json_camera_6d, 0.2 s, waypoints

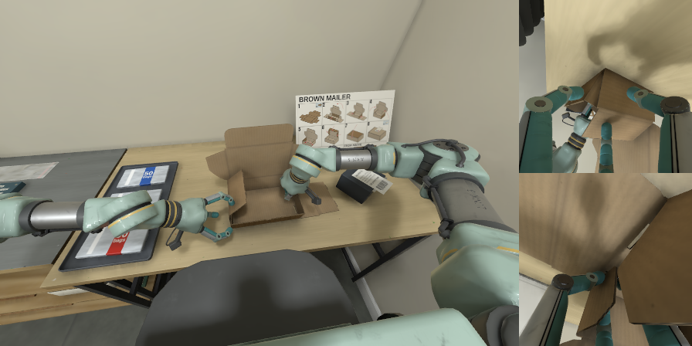R 111 72 656, -6 43 90, -98 12 -12, 2, tips 0 -10 143, 0 4 143, -13 3 146. L -105 128 517, 61 21 76, -79 9 61, 71, tips 0 44 146, 38 -22 146, -38 -20 146. Base. Camera 533, 0 -70 -71
{"right": {"position": [0.111, 0.072, 0.656], "rotation": [0.163, 0.893, -0.420, -0.985, 0.122, -0.123], "gripper": 0.002, "thumb": [0.000, -0.010, 0.143], "index": [0.000, 0.004, 0.143], "middle": [-0.013, 0.003, 0.146]}, "left": {"position": [-0.105, 0.128, 0.517], "rotation": [-0.065, 0.973, -0.221, -0.789, 0.085, 0.608], "gripper": 0.071, "thumb": [0.000, 0.044, 0.146], "index": [0.038, -0.022, 0.146], "middle": [-0.038, -0.020, 0.146]}, "base": [0.000, 0.000, 0.000]}

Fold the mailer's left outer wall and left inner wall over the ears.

{"right": {"position": [0.110, 0.082, 0.663], "rotation": [0.162, 0.885, -0.436, -0.985, 0.118, -0.127], "gripper": 0.000, "thumb": [0.000, 0.005, 0.135], "index": [-0.007, -0.006, 0.137], "middle": [-0.010, -0.003, 0.144]}, "left": {"position": [-0.089, 0.117, 0.529], "rotation": [-0.110, 0.978, -0.175, -0.818, 0.011, 0.576], "gripper": 0.072, "thumb": [0.000, 0.044, 0.146], "index": [0.038, -0.022, 0.146], "middle": [-0.037, -0.022, 0.146]}, "base": [0.000, 0.000, 0.000]}
